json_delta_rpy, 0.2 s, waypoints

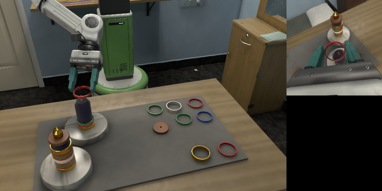R 751 -206 196, 79 -26 -56, -31 -95 0, 58. Base. Camera 1478 -162 669, -79 17 -58, 21 98 -1

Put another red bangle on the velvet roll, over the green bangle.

{"arm": {"position": {"x": -3.3, "y": -7.8, "z": -1.1}, "rotation": {"roll": 0.0, "pitch": 0.0, "yaw": -0.9}, "grip": 0.57}, "base": {"forward": 0.1, "left": 0.0, "turn_left": 0.0}}
